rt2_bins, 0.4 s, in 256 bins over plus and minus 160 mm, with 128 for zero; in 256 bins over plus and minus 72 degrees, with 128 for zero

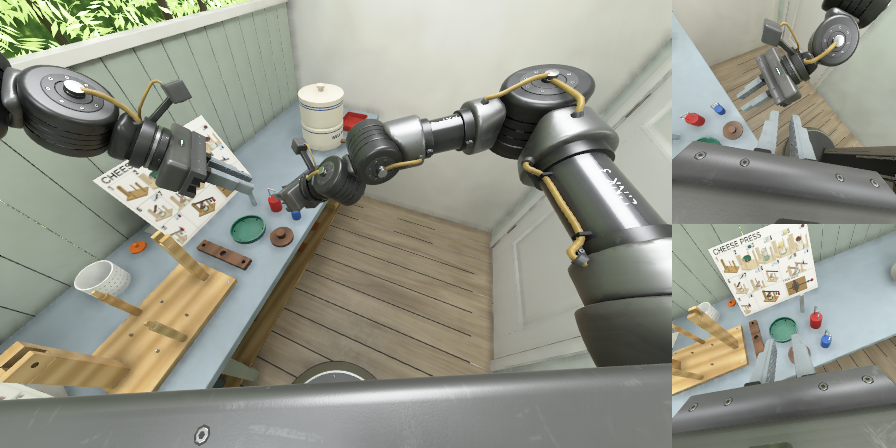R 543 112 1059, 50 65 -57, 79 -61 0, 22. L 443 148 1177, 22 -68 -70, -95 -31 1, 17. Base. Camera 127 -3 1448, 62 -3 -78, -5 -100 0

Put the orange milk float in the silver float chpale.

0 128 128 128 128 128 128 203 128 127 128 128 128 128 217 173 129 134
